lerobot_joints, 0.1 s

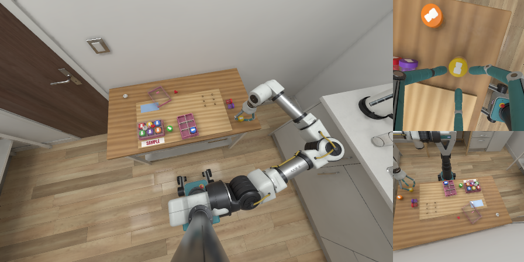R joints 138 78 -124 104 -85 90 43, 490 -412 74, 9 -4 -100, -94 32 -10, 47, tips 0 -31 199, 25 15 199, -25 14 199. Torso joints 249. Base. Camera 145 -22 896, 35 -7 -93, -21 -98 -1
{"j1.pos": 137.8, "j2.pos": 77.7, "j3.pos": -123.5, "j4.pos": 104.3, "j5.pos": -85.4, "j6.pos": 90.3, "j7.pos": 43.2, "grip.pos": 27, "thumb_x.pos": 0.0, "thumb_y.pos": -31.2, "thumb_z.pos": 198.9, "index_x.pos": 25.2, "index_y.pos": 14.6, "index_z.pos": 198.7, "middle_x.pos": -25.0, "middle_y.pos": 14.4, "middle_z.pos": 198.7, "t1.pos": 248.9, "forward.pos": 0.0, "left.pos": 0.0, "turn_left.pos": 0.0}

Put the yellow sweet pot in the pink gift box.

{"j1.pos": 132.3, "j2.pos": 75.8, "j3.pos": -122.5, "j4.pos": 97.6, "j5.pos": -82.3, "j6.pos": 90.1, "j7.pos": 38.4, "grip.pos": 30, "thumb_x.pos": 0.0, "thumb_y.pos": -33.0, "thumb_z.pos": 199.3, "index_x.pos": 27.8, "index_y.pos": 16.6, "index_z.pos": 199.4, "middle_x.pos": -27.9, "middle_y.pos": 15.7, "middle_z.pos": 199.4, "t1.pos": 248.6, "forward.pos": 0.2, "left.pos": 0.0, "turn_left.pos": 0.0}
